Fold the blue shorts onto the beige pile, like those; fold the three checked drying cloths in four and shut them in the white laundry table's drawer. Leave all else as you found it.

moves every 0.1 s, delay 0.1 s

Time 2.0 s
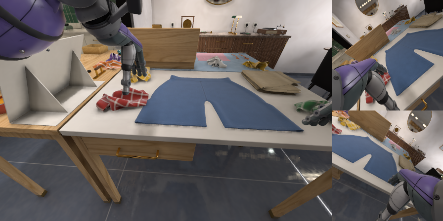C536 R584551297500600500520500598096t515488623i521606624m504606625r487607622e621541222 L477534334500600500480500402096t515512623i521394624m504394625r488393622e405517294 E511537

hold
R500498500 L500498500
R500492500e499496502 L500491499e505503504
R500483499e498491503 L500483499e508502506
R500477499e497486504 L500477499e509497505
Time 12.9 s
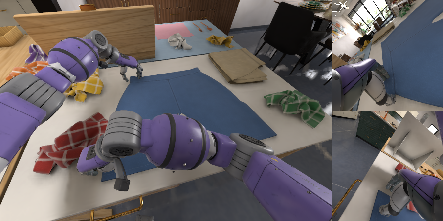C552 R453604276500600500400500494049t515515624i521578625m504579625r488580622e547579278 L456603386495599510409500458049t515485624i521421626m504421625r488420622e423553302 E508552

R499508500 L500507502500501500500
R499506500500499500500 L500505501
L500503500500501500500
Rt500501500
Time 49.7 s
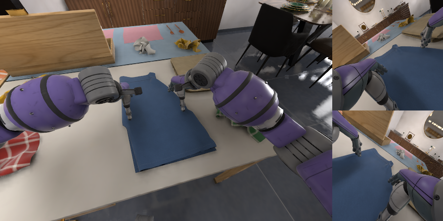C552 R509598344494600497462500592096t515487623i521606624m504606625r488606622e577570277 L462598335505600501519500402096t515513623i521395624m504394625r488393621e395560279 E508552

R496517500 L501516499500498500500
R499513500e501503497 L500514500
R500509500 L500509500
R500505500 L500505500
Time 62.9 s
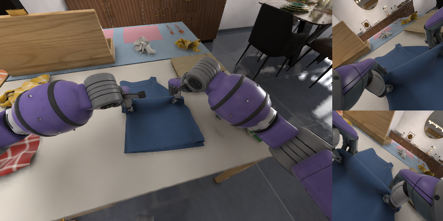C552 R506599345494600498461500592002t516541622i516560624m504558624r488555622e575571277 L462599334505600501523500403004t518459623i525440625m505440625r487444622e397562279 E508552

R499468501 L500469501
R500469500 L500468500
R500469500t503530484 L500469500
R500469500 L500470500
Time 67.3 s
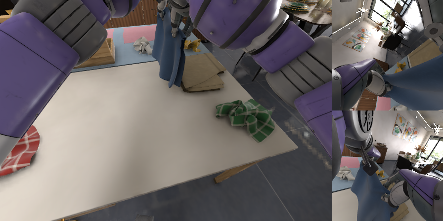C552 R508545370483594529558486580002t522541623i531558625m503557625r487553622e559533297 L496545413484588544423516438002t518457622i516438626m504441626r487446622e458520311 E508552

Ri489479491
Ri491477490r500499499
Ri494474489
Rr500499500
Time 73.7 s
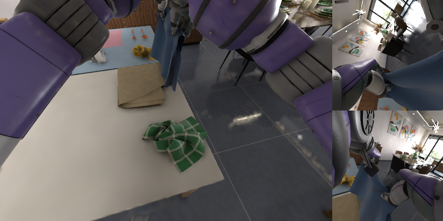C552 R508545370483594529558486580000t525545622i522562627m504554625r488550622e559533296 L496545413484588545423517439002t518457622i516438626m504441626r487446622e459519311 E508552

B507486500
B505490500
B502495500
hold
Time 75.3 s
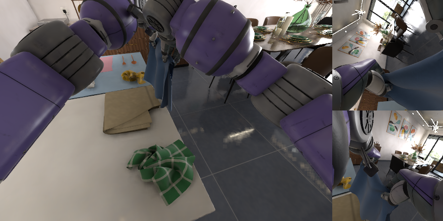C543 R499547368481594528553485584000t525544622i522562627m504554625r488550622e555536298 L485547411481588544427517434002t518457622i516438626m504441626r487446622e454522306 E504543

hold
hold
hold
hold
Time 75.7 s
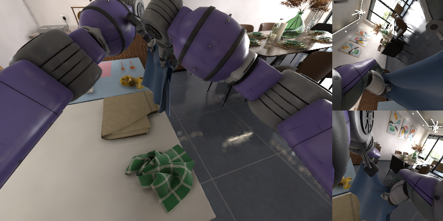C542 R498548368481594528552485584000t525545622i522562627m504554625r488550622e554536298 L484548410481588544427517434002t518457622i516438626m504441626r487446622e454523305 E504542

hold
hold
hold
R498501498 L498501499
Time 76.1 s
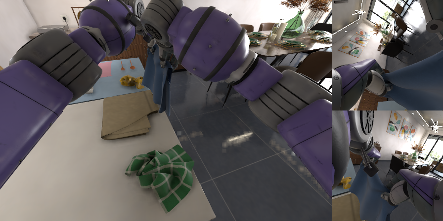C542 R498548368481594528552485584000t525545622i522562627m504554625r488550622e554536298 L484548410481588544427517434002t518457622i516438626m504441626r487446622e454523305 E504542

R496504497500500500500 L496504498500500499500
R493507496500501500500 L493508498500501499500
R490510496 L491510498500502499500
R489512495500501500500 L489512497500502499500
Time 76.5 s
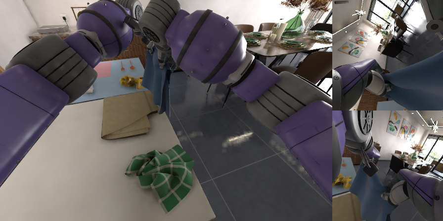C542 R497549368481594528553485584000t525545622i522562627m504554625r488550622e553537298 L482549410481588544427517434002t518457622i516438626m504441626r487446622e450525306 E504542

R487514494500501500500 L487514496499502498500
R486514494500502500500 L485515496
R486514494 L485515496500501498500
R486515494499501500500 L485516495500501498500
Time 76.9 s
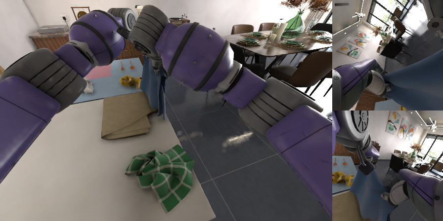C542 R492555366482594529555485582000t525545622i522562627m504554625r488550622e550540298 L478555409484588544425518436002t519457622i516438626m504441626r487446622e443530305 E504542

R485515494499501500500 L485515495500502499500
R485515494499501500500 L485515495500502499500
R485515494500501500500 L486514496
R487513495500501499500e491500500 L487513496500500499500
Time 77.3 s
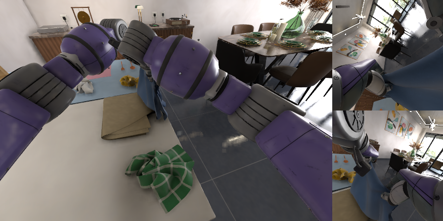C542 R486561364483594528557486581000t525545622i522562627m504554625r488550622e545543298 L472561407487588545424520439002t519456622i516438626m504441626r487446622e435536304 E504542

R489511495499501499500e493496500 L489511496500500499500
R492508496e495495501 L491509497
R493506497e497497500 L493506498
Re499498500
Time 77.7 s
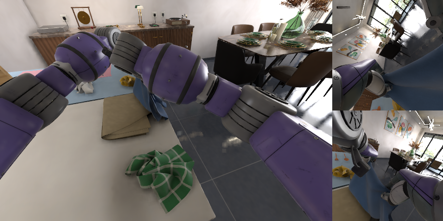C541 R482566362484595528558486580000t525545622i523562627m504554625r488550622e542542298 L467566405488589545423520439002t519456622i516438626m504441626r487446622e429541302 E504542

L498500500500500499500
hold
hold
hold
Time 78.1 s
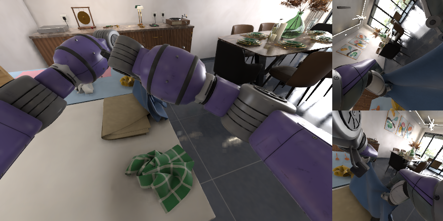C542 R481566362484595528558486580000t525545622i523562627m504554625r488550622e541542298 L466567405489589545423521439002t519456622i516438626m504441626r487446622e429541302 E504542

B499502500
B496508500
L499499499500500500500 B493517500
L498499499 B490525500
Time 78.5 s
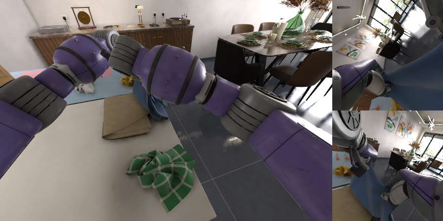C542 R481566362484595528558486580000t525545622i523562627m504554625r488550622e541542298 L466567405488589545423521439002t519456622i516438626m504441626r487446622e429541302 E504542

R497500498 B488530500
B487531500
B488529500
B490524500
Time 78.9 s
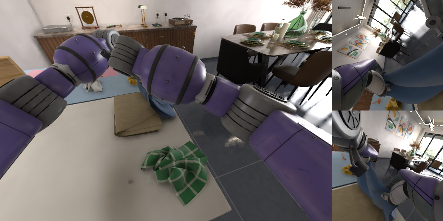C542 R481567362484595528558486580000t525545622i523562627m504554625r488550622e543542298 L467567405489589545423521440002t519456622i516438626m504441626r487446622e431541303 E504542

B493517500
hold
hold
L502500500
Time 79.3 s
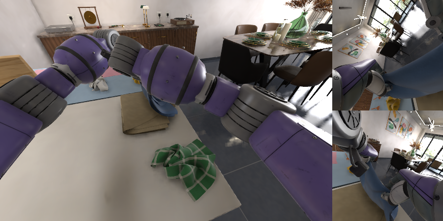C541 R481566362484595528558486580000t525545622i523562627m504554625r488550622e542542298 L467566405489589545423521440002t519456622i516438626m504441626r487446622e430541302 E504542

hold
hold
hold
hold
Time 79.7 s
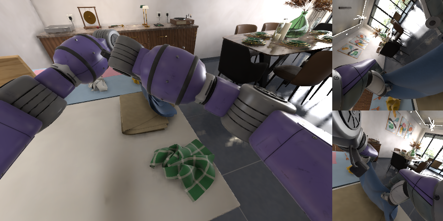C542 R481567362484595528558486580000t525545622i523562627m504554625r488550622e542542298 L467567405489589545423521440002t519456622i516438626m504441626r487446622e429541302 E504542

hold
R498502499 L498502499500500500500
R496505499e500497500 L496505499
R494510497499500499500e497493501 L494510498500501499500
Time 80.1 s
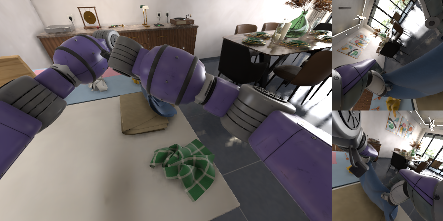C542 R481567362484595528558486580000t525545622i523562627m504554625r488550622e541542298 L466567405489589545423521440002t519456622i516438626m504441626r487446622e429541302 E504542

R493512497e497492501 L492513497
R490515496498499499500e495495500 L490516496
R489517495497498499500e494494500 L488517496500501499500
R487518494497498499500e492493500 L487518495499501498500
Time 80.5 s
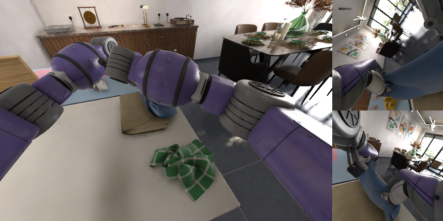C542 R477574361485595526557487581000t525545622i523562627m504554625r488550622e539539298 L462574404490589545422521441002t519456622i516438626m504441626r487446622e425545300 E504542

R487518495497498499500e492494499 L487518495499501498500
R487518495497498499500e488499499 L487518495500501498500
R487518495497498499500 L487518496
R487518495497498499500 L487519495500501499500
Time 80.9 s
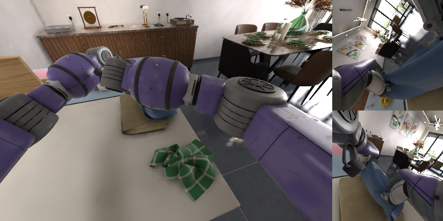C542 R472580359486596523555489583000t525545622i523562627m504554625r488550622e535538298 L458580402493589545422523442002t519456622i516438626m504441626r487446622e422548298 E504542

R487518495497497499500 L487517495499501498500
R487518495497497499500 L486517496499501498500
R486518494497497499500 L486518495500501499500
R486518495497497499500 L486517495500501499500
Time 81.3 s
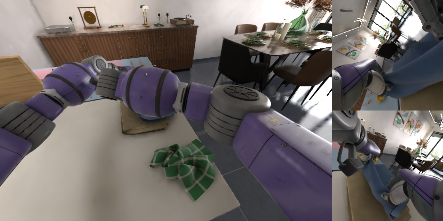C542 R467587358487597518552491585000t525545622i523562627m504554625r488550622e530541297 L452587401495589544421524444002t519456622i516438626m504441626r487446622e419553296 E504542

R485518495497496499500 L486517495500502499500
R485517495497496498500 L485517495
R485517495496496498500 L486517495499501499500
R487515495497496499500 L487515495499501498500i504525490
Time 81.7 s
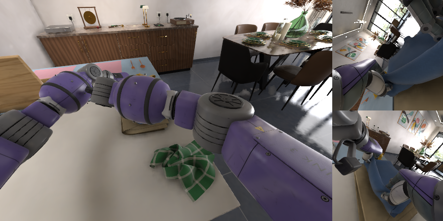C542 R461594356488598514548493587000t525545622i522562627m504554625r488550622e524544295 L447594399497589545420525445002t519456622i516438626m504441626r487446622e417556294 E504542

R488514495497496499500 L489513496
R490511496498496499500 L491510497500501499500
R492508496498497500500 L493508498
R495505497498498500500 L496507498
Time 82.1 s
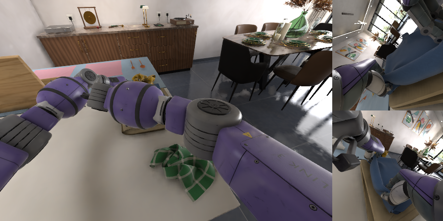C541 R457599355489599511544495590000t525544622i522562627m504554625r488550622e519546293 L443598398500589545419526447002t519456622i516438626m504441626r487446622e416558292 E504542

hold
Rt496531483
hold
hold
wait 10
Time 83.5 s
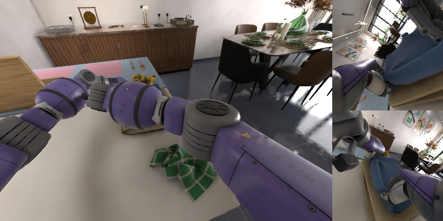C541 R457599355490599510544495590000t525545623i523562627m504554624r488550622e518546292 L442598397500589545419527447002t519456622i516438626m504441626r487446622e416559292 E504542

L499504499
R498502497498498500500 L499503498
R497500496497497500500 L499501497
R497498495497496500500 L499499496
R497497494496495500500 L499498495
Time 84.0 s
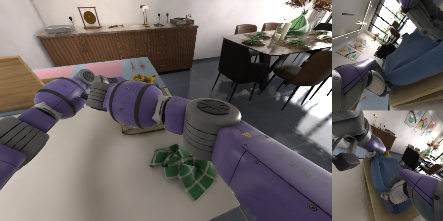C541 R457598354490599508542497591000t525545623i523562627m504554624r488550622e519546292 L442598397499589545419526447002t519456622i516438626m504441626r487446622e415559291 E504542

R498498492496495499500e503494503 L499497493
R498499491496495499500 L499498491
R497500490496495499500 L498499491
R497500490496495499500 L499500492
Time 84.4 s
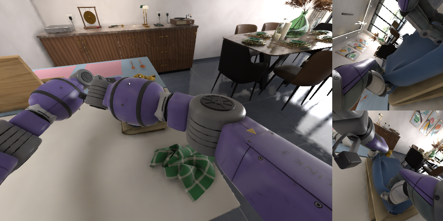C542 R457597351491599504536500593000t525545623i523562627m504553624r488550622e520544293 L442597394499589545419526447002t519456622i516438626m504441626r487446622e412559289 E504542

R497501491496496499500 L498500493
R497501493 L499501494
R497501494498498499500 L499500495
L500500497
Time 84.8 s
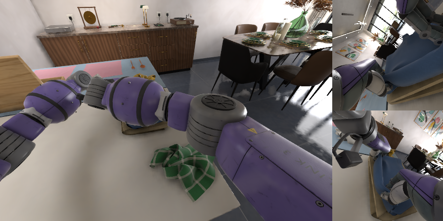C542 R456597349492600500533502594000t525545623i522562627m504553624r488550622e521544293 L441597391499589545419526447002t519456622i516438626m504441626r487446622e409560287 E504542

hold
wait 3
Lt501473486i504523491m500510495
Rt494522489i497477491m500494497r500502500 Lt499481491i504519494m500507496
Rt491505498i498488496m500500499r500505500 Lt499484493i503517495m500506497
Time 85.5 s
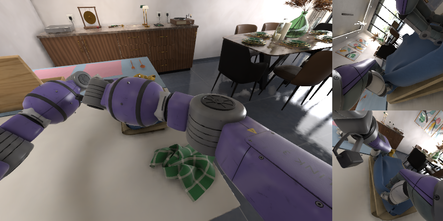C542 R456597348493600500532502595000t525545623i522562627m504553624r488550622e520544293 L441597391499589545419526447002t519456622i517438626m504441626r487446622e408560286 E504542

Rt490491501i499496498m500506501r500508500 L500500499t497490496i501514496m501505498r500499500
R499501498t490489501i502497498m500507501r500508500 Lt496500500i501507498m500502499r500496500
Rt490490501i501497498m500505501 Lt495507501i502503499m500499500r500495500
Rt493493500i501496498 Lt495508501r500496500
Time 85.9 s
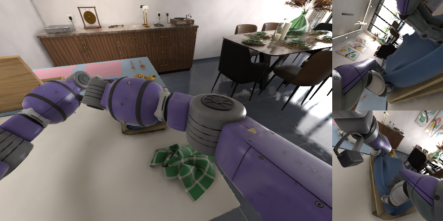C542 R456597348493600500532503595009t519537624i521562626m504558625r488557622e520544293 L441597391499589545419526447004t520459623i520438626m504441626r487444622e408560286 E504542

Rt495496500i500496499m500501500 Lt495506501
R500500499t497496500i500499500m500502500r500503500 L500500500t497505500i500499499m500499499r500497500
L499500500t498504500m500498500r500497500
R500499499t500497500i500503500m500503500r500505500 Lt499503500i500497500
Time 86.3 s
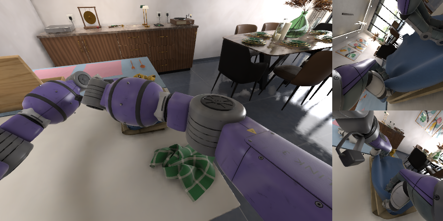C542 R455598348493600499532503595016t512529624i521560625m504561625r488560622e520544293 L441597391499590545419526447013t514468625i521440625m504440625r487440622e408560286 E504542

R499499499t501497500i500504500m500503500 L498499499t499505499i500496500m500496500r500496500
R499499499t502499500i500504500 L498499499t501502500
R499499499t503499500i500505500m500504500r500503500 L498499499t501502500i500495500m500495500r500495500
R499498498t502500500 L497500499
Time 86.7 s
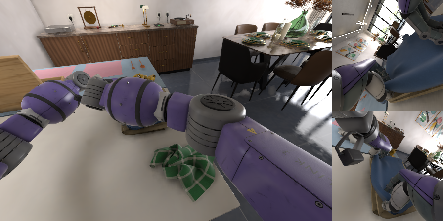C542 R455597347493600499532503595023t513526624i521564625m504564626r488565622e520544293 L440597391499589545420526447022t514473624i521436625m504436625r487436622e408560286 E504542

R499498498t502498500i500505500m500505500r500505500 L497499499t501503500i500495500m500496500r500495500
R499497498t501499500i500502500m500502500r500503500 L496498498t501502500i500498500r500498500
R499493497499499500500t500496500i500505500m500505500r500505500 L495494497499499501500t500505500i500495500m500495500r500495500
R499488496499497500500t500498500i500502500m500502500r500502500 L492491496498497501500t500502500i500498500m500498500r500498500
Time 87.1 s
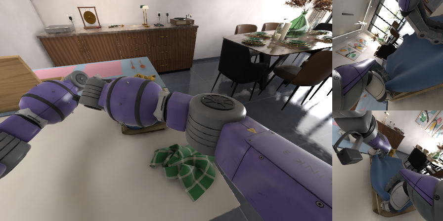C542 R455596346493600499532503595029t515525625i521569625m504569626r488569622e520544293 L439596390499589545419526447029t515475624i521431625m504431625r487431622e407560285 E504542

R499484495499495500500t500494500i500505500m500505500r500505500 L491486494497496501500t500505500i500495500m500495500r500494500e488488496
R499482494499495499500t500498500i500501500m500501500r500502500 L489483492496495501500t500502500i500498500m500498500r500498500
R501480493499494499500t500494500i500505500m500506500r500506500 L487481490496494501500t500506500i500494500m500494500r500494500
R503479492499492499500t500498500i500502500m500502500r500501500 L486482487495493501500t500502500i500498500m500498500r500499500
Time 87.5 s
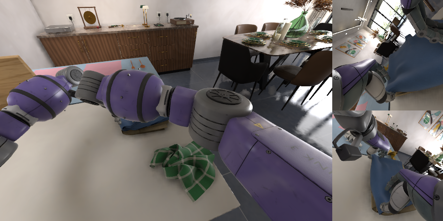C542 R454589344493600497525504597038t515521624i521573625m504573626r487574622e523540295 L434590387495591540423522440038t515479624i521427625m504427625r487426622e401555283 E504542

R509478491499491499500t500494500i500506500m500506500r500506500e520483507 L486481484495492501500t500506500i500494500m500494500r500494500
R514478489500489499500t500498500i500502500m500501500r500501500e525478509 L486481480495491500500t500502500i500498500m500498500r501498500
R519479487500488498500t500494500i500506500m500505500r500506500e531479508 L485482476495490499500t500506500i500495500m500495500r501495500
R522481487500488498500t500498500i500501500m500501500r500501500 L486483475495490499500t500502500i500499500m500499500r500499500
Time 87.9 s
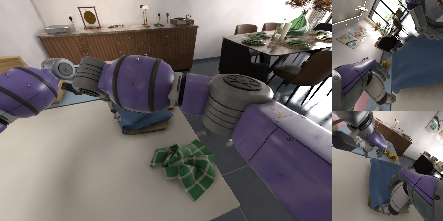C542 R458581341495600496514504599047t515516625i521578625m504578626r487578622e530535297 L429584381490594534429518432047t515484625i521422625m504422625r487421622e395552279 E504542

R524481487500488499500t500495500i499505500m500505500r500505500 L486483474495490498500t500505500i500495500m500496500r500495500
R525483488500489499500 L488485474494490498500
R526483488501488499500 L487486473495489498500
R526483487501488499500i500501500 L488486473495489497500m500498500
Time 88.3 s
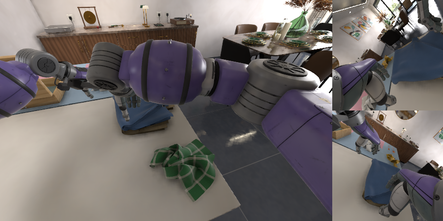C542 R467573335497600497497503600055t515512625i521582625m504582626r487582622e544530299 L423577370488596526440514421055t515488625i521418625m504418625r488417622e388547271 E504542

R527484487501488499500t500497500i500502500m500503500r500503500 L488486472495490497500t500503500i500498500m500497500r500498500
R527485488501489499500 L489486473496490497500
R525487489501490499500 L490489475496491498500
R521488491500491499500t500498500i500502500e527493494 L491491479496492498500i500498500m500499500r500498500
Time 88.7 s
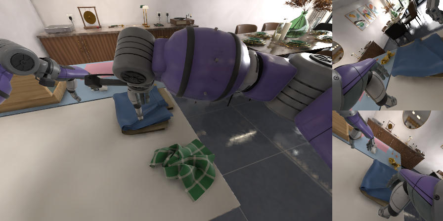C542 R478567330499600499480501598060t515509625i521584625m504585626r487585622e559528298 L418571358489598518454511412060t515491625i521416625m504415625r488415622e381543263 E504542

R516491493500492499500m500501500e522492494 L493493484497494498500
R512494495500495500500e516496495 L495495489498495498500
R506497497500497500500 L497498494
hold
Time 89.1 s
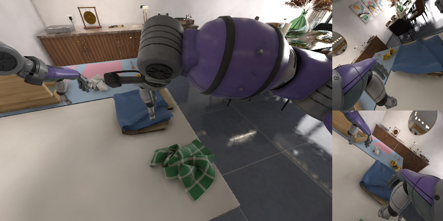C541 R486563327500600500469500595063t515508625i521586625m504586626r487586622e568526296 L415568351490599514463509408062t515492625i521414625m504415625r488413622e378540257 E504542

L500500500
hold
R500500500
hold
R501501500 L503500499
